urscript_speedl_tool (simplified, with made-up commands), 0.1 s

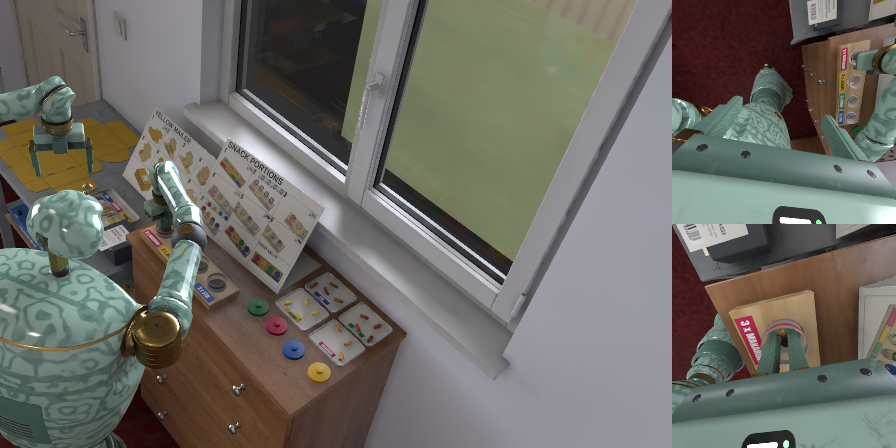R -309 1414 1510, 0 100 0, 73 0 69, 12. L -516 1073 1322, 0 100 0, 95 0 32, 110. Base. Camera 2404, 10 65 75, 99 -16 0

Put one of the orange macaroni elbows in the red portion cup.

right: speedl(in_tool([-0.002, -0.004, -0.002, 0.02, 0.04, 0.00]), a=5)
right: rq_move(234)
left: speedl(in_tool([0.000, 0.000, 0.000, 0.00, 0.00, 0.00]), a=5)
left: rq_move(0)
set_base([0.000, 0.000, 0.00])
